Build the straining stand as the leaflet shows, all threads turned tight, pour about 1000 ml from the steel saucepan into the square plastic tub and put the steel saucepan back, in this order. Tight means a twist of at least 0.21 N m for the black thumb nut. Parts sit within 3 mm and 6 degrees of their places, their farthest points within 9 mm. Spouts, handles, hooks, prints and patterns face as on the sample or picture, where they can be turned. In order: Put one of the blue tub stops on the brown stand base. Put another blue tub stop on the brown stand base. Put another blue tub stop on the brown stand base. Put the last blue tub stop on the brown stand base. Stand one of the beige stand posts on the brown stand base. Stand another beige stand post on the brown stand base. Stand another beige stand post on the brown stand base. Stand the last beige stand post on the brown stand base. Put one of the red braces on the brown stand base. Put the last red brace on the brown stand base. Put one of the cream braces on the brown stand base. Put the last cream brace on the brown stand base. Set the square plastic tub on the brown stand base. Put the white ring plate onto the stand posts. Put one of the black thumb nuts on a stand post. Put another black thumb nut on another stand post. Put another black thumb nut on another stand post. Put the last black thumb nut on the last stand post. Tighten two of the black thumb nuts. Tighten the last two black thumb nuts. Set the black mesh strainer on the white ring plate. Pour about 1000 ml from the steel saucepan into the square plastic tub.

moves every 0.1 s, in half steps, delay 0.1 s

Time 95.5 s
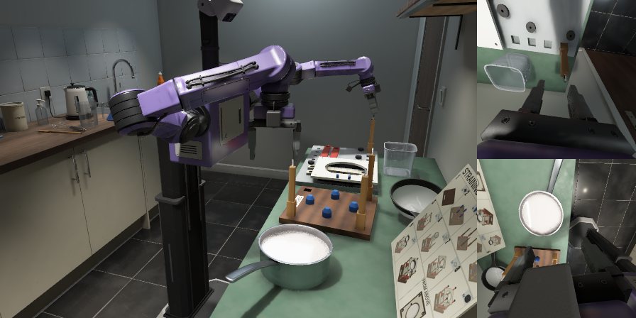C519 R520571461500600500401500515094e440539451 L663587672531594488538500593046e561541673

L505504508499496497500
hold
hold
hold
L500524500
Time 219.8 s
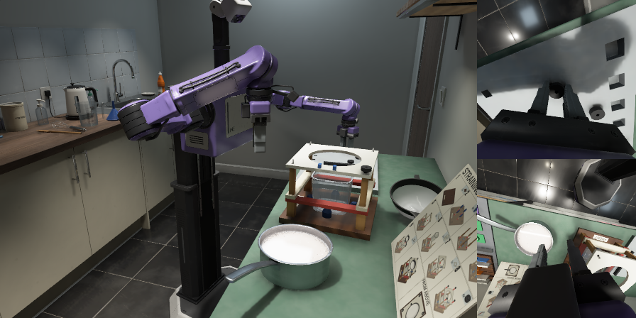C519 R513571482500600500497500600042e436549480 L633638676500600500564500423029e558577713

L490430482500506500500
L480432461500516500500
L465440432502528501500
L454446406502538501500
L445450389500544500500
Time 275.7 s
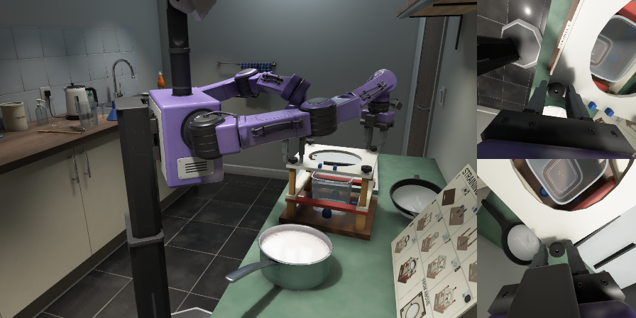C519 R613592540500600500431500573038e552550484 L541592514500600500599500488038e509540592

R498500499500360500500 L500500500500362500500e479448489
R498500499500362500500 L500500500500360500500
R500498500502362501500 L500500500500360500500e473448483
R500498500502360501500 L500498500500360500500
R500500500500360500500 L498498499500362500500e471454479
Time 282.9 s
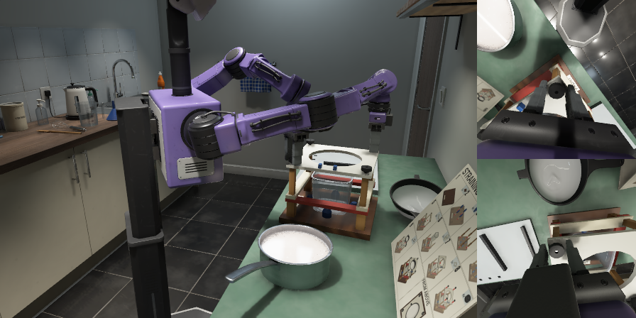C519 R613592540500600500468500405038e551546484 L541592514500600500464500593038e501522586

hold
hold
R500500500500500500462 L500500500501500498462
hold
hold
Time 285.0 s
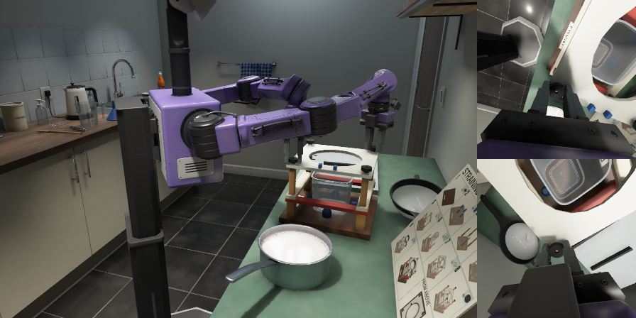C519 R613592540500600500442500582028e552550484 L541592514500600500596500474029e511548592

R500502500500640500500 L500502500500640500500
R501502498500640500500 L500502500500640500500
R501502498500640500500 L500502500500640500500e502528494
R503502499500616500500 L500502500500616500500
R500502500500574500500 L500502500500574500500
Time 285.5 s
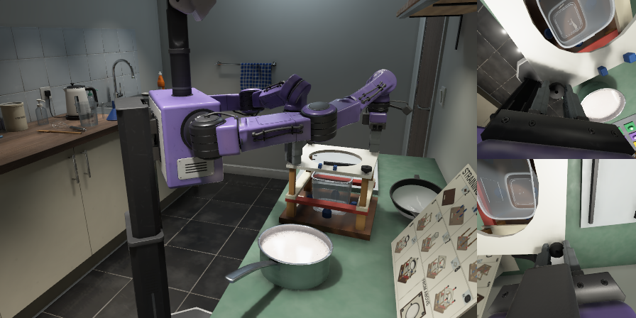C519 R613592540500600500537500593027e552554484 L541592514500600500531500405029e512558591

hold
hold
hold
hold
R503502499500500500511 L500502500500500500510
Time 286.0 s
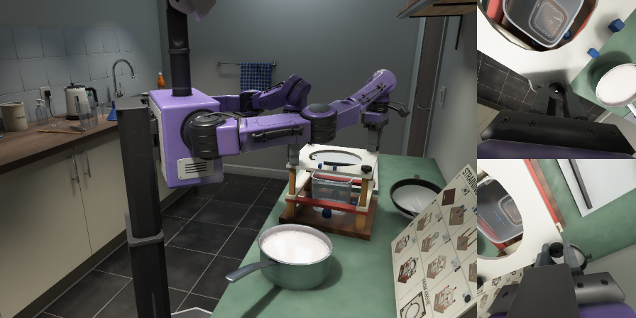C519 R613592540500600500565500576027e553555484 L541592514500600500499500400029e512559590

L500502500500500500509
hold
hold
R499498502500476500500 L500498500500476500500
R499498502500434500500 L500498500500434500500
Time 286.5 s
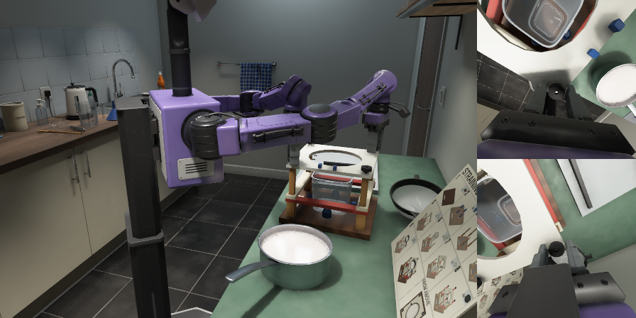C519 R613593540500600500565500576038e553555485 L541593514500600500499500400038e512559590

R499498502500392500500 L500498500500394500500
R498498499500370500500 L500498500500370500500e495438508
R498498499500362500500 L499498502500362500500
R498498499500360500500 L500498500500360500500e491444503
R500498500500360500500 L500498500500360500500
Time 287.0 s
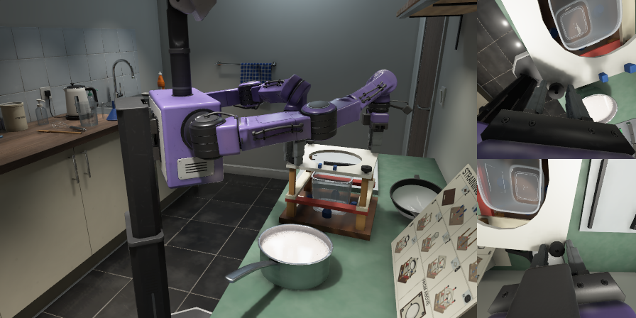C519 R613592540500600500504500600038e552552484 L541592514500600500561500421038e512550592

R500500500500360500500 L500498500500360500500e487446499
R500500500500362500500 L499498502500362500500
R499500502501360498500 L499500502500362500500e482446495
R499500502502360501500 L500500500500362500500
R500500500500360500500 L500500500500360500500e478448486
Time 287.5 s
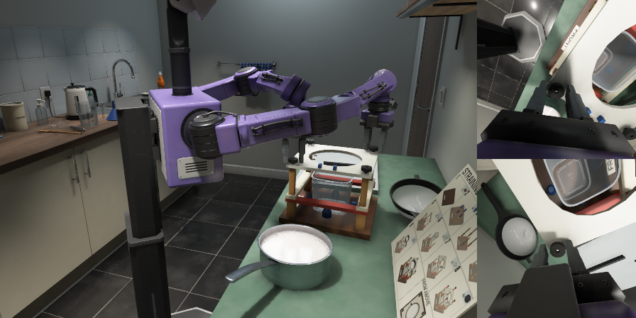C519 R613592540500600500419500558038e552549484 L541592514500600501600500507038e509537592

R500498500500362500500 L500498500500360500500
R500498500500362500500 L500498500498360499500e475450487
R500500500500360500500 L498500499498360499500
R500500500500360500500 L498500499500362500500e472456480
R500500500500360500500 L500500500500362500500e478468483
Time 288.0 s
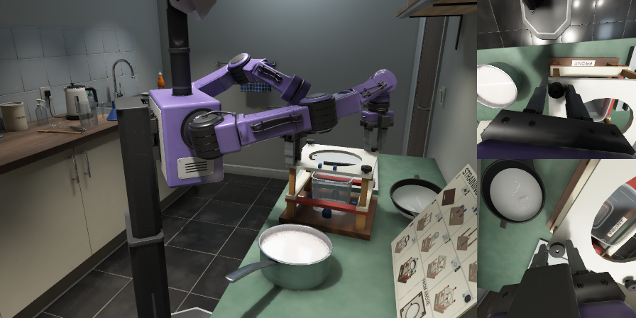C519 R613592540500600500407500464038e552547484 L541592514500600500549500587038e504526589

R500500500500360500500 L500498500500362500500e488484492
R500500500500384500500 L500500500500384500500e494492498
R499500502500426500500 L499500502500426500500
hold
hold
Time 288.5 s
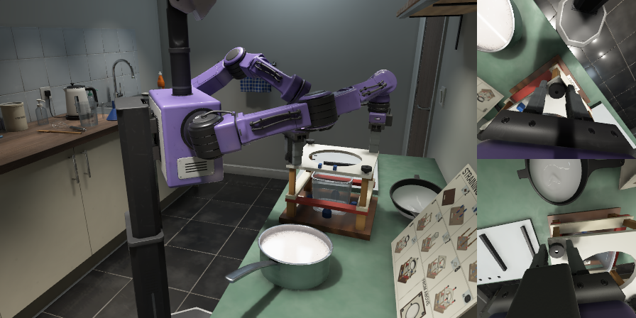C519 R613592540500600500468500405038e551545484 L541592514500600500464500593038e501522586

hold
hold
R500500500500500500462 L500500500500500500462
hold
hold
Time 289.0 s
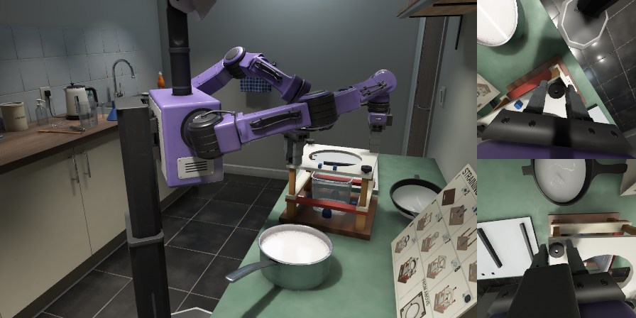C519 R613592540500600500472500404029e551545484 L541592514500600501460499592037e501522586

hold
R500500500500524500500 L500500500500524500500
R500500500500566500500e502512501 L500500500500566500500e516526515
R500500500500606500500 L500502500499606502500
R500502500500630500500 L500502500499630502500e531552525
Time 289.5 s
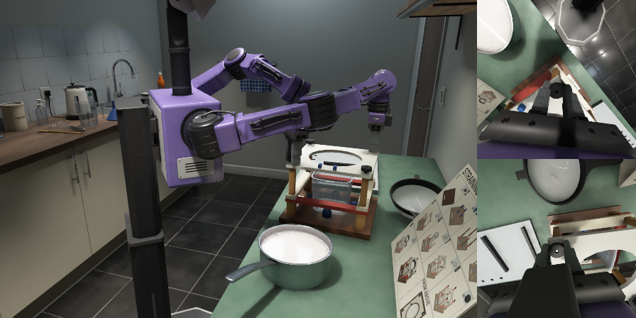C519 R613592540500600500455500411029e551546484 L541592514500600501478499598027e501523586

R500502500500638500500 L500502500499638502500
R500502500500640500500 L500502500500640500500e529558521
R500502500500640500500 L500502500500640500500
R500502500500640500500 L500502500500638500500e525560513
R500502500500640500500 L500502500499638502500
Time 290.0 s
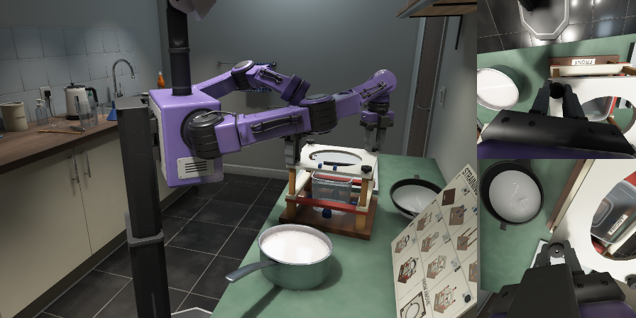C519 R613592540500600500401500487029e552548484 L541592514500600501568499573027e507533591

R500502500500640500500 L500502500499638502500e520562506
R500502500500640500500 L500502500499640502500
R502502501500640500500 L500502500500640500500e515564503
R502502501500640500500 L500502500500640500500
R502502501500640500500 L500502500500640500500e512562493
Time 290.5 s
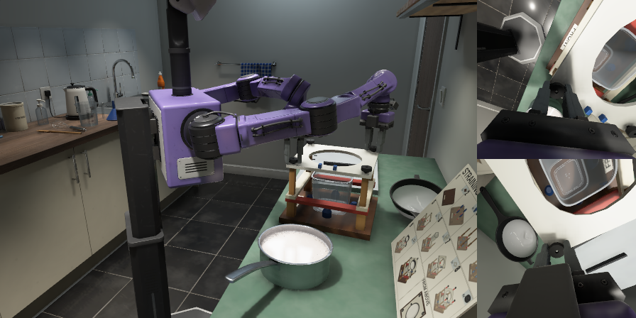C519 R613592540499600500435499576029e552550484 L541592514500600500599500483027e511545592

R500502500498640499500 L500502500500640500500
R500502500498638499500 L500502500500640500500e506560490
R500502500498638499500e502520501 L500502500500640500500
R501502498498640499500 L500502500502640501500e500526496
R501502498498616499500 L500502500502616501500
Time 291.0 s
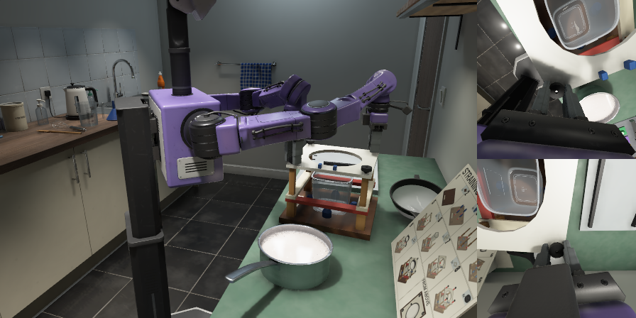C519 R613592540500600500527500596029e552552484 L541592514501600500540500408027e512557591

R501502498500574500500 L500502500502574501500
R501502498500534500500
hold
hold
hold
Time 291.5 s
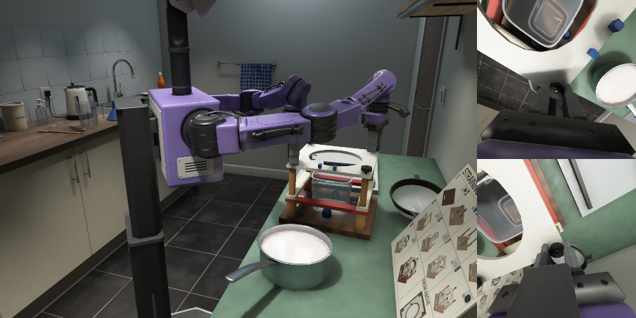C519 R613592540500600500564500576029e553554484 L541592514500600500499500400027e512558590

R502502501498500499510 L500502500500500500511
R502502501498500499509
hold
hold
R497498501500492500500 L499498502502492501500
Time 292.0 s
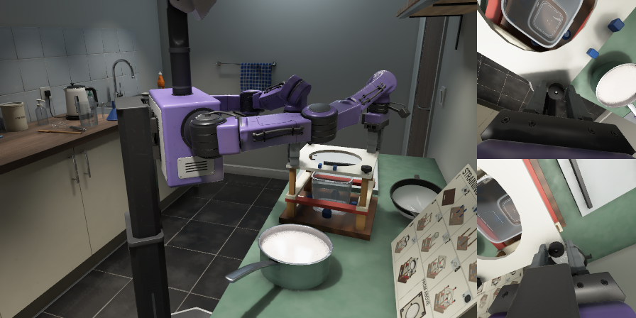C519 R613593540500600500565500576038e553554485 L541593514500600500498500400038e512559591

R498498499500456500500 L499498502500454500500
R498498499500412500500 L500498500500412500500
R500498500500378500500 L500498500500378500500e495448511
R500496500500364500500 L500498500500366500500
R500498500500362500500 L500498500500362500500e491444503
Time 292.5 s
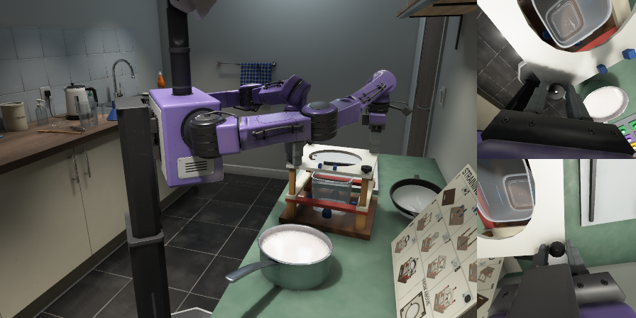C519 R613593540500600500523500597038e552553484 L541592514500600500544500410038e512553592

R500498500500362500500 L500498500500360500500
R500498500500360500500 L500498500500360500500e486446503
R500500500500360500500 L500498500500360500500
R500500500500360500500 L499500502500362500500
R500500500500362500500 L500500500500362500500e480444494
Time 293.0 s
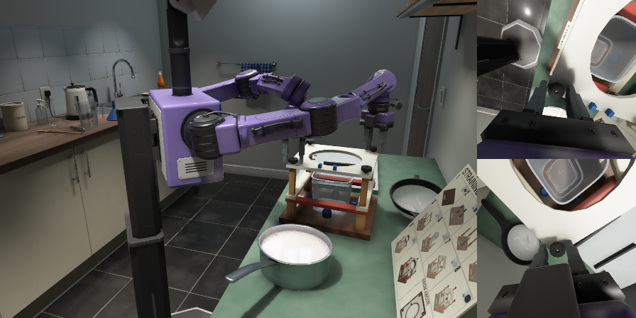C519 R613592540500600500431500573038e552550484 L541592514500600500599500488038e510541592

R500500500500360500500 L500500500500362500500
R499498502500360500500 L498498499498360499500e479450489
R500500500500360500500 L500498500498360499500
R499500502500360500500 L497500501500360500500
R500500500500360500500e499496502 L499500502500360500500e469450478
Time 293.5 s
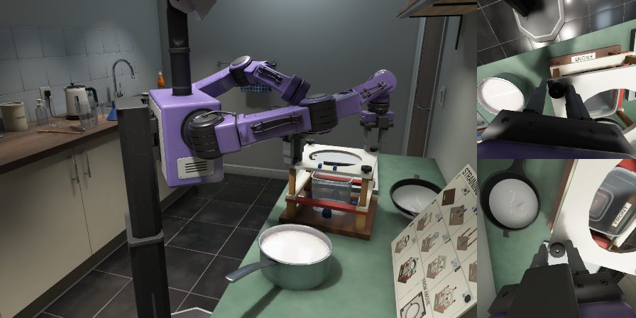C519 R613592540500600500402500483038e552548484 L541592514500600500565500576038e505530590

R500498500500360500500 L500500500500362500500e476464482
R500498500500362500500 L500498500500362500500e485478490
R500500500500368500500 L500498500500368500500e492488495
R499500502499404502500 L500500500500404500500
hold
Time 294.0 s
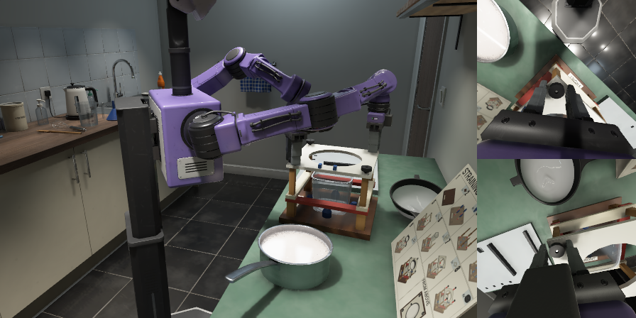C519 R613592540500600500459500409038e551546484 L541592514500600500474499597038e501522586

L500500500498482499500
R498500499500496500500
hold
R500500500500500500462 L500500500500500500462
hold
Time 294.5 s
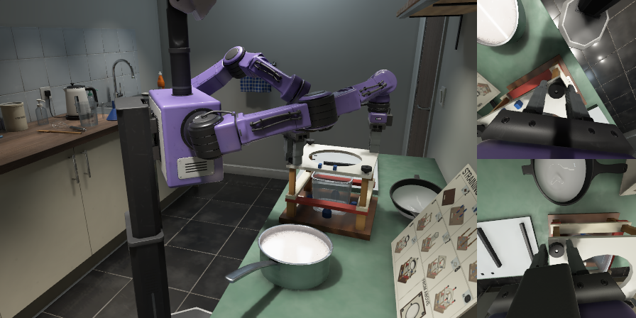C519 R613592540500600500473500404038e551546484 L541592514500600500460500592038e500521586

hold
hold
R500500500500508500500 L500500500500508500500
R500500500500544500500 L500500500500544500500
R500500500500586500500 L500502500500588500500e522534517
R500502500500620500500 L500502500500622500500
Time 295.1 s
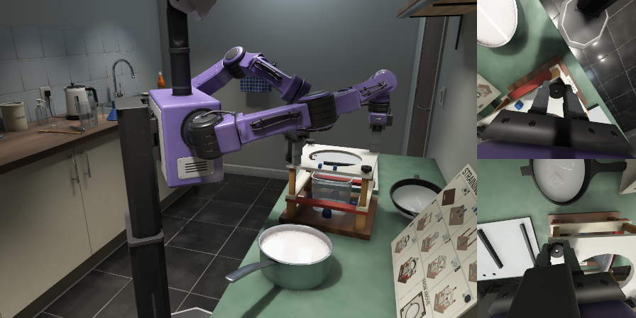C519 R613592540500600500467500406027e551546484 L541592514500600500465500594029e500522586

R500502500500636500500 L499502502500636500500e534556524
R500502500500640500500 L499502502500638500500
R500502500500640500500 L500502500500640500500e529558518
R500502500500640500500 L500502500502640501500
R500502500500640500500 L502502501502640501500e524564511
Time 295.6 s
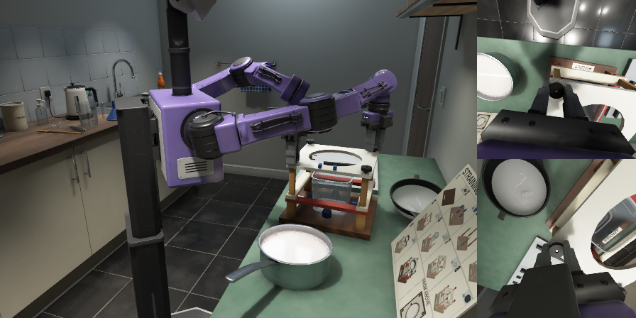C519 R613592540500600500405500468027e552547484 L541592514501600500553500585029e506532591

R500502500500640500500 L502502501500638500500
R500502500500640500500e503518499 L502502501500638500500e522566507
R502502501498640499500 L500502500500638500500
R502502501498640499500 L500502500500640500500e513562501
R502502501500640500500 L500502500500640500500
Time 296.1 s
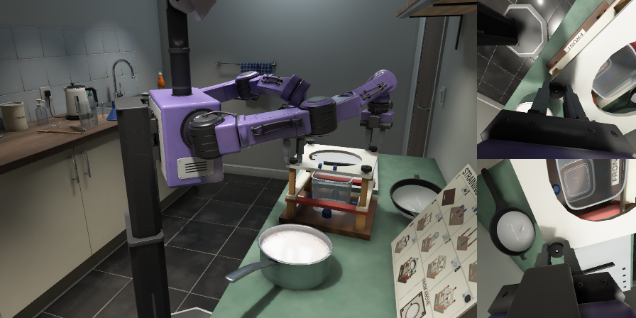C519 R613592540500600500421500561027e552550484 L541592514500600500600500503029e510544592

R501502498500640500500 L500502500500640500500e510560492
R501502498500640500500 L500502500500640500500
R501502498500640500500 L500502500500640500500
R500502500498640499500 L500502500500640500500
R500502500498632499500 L500502500500632500500e502524494
